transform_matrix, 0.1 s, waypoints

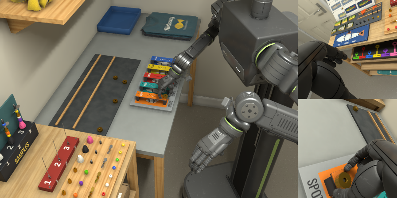R 310 -248 884, 1 0 -100, 99 10 1, 21, tips 11 15 104, 13 61 105, 5 37 56, -8 34 50, -18 34 45. L 380 390 1207, 0 0 -100, -99 -17 0, 81, tips 13 10 103, 18 -89 104, 3 -90 105, -11 -90 102, -24 -88 86. Base. Camera 668 915 1963, -17 -72 -67, -97 25 -2
right matrix: -0.105 0.994 0.007 0.310 0.995 0.105 -0.003 -0.248 -0.004 0.006 -1.000 0.884; gripper: 0.021; thumb: 0.011 0.015 0.104; index: 0.013 0.061 0.105; middle: 0.005 0.037 0.056; ring: -0.008 0.034 0.050; little: -0.018 0.034 0.045
left matrix: 0.171 -0.985 0.000 0.380 -0.985 -0.171 0.002 0.390 -0.002 0.000 -1.000 1.207; gripper: 0.081; thumb: 0.013 0.010 0.103; index: 0.018 -0.089 0.104; middle: 0.003 -0.090 0.105; ring: -0.011 -0.090 0.102; little: -0.024 -0.088 0.086
base: 0.000 0.000 0.000

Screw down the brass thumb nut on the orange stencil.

right matrix: -0.623 0.783 0.001 0.309 0.783 0.622 0.008 -0.247 0.005 0.006 -1.000 0.884; gripper: 0.023; thumb: 0.012 0.014 0.104; index: 0.013 0.063 0.105; middle: 0.005 0.037 0.061; ring: -0.008 0.034 0.053; little: -0.018 0.033 0.047
left matrix: 0.171 -0.985 -0.001 0.380 -0.985 -0.171 0.003 0.389 -0.003 0.001 -1.000 1.207
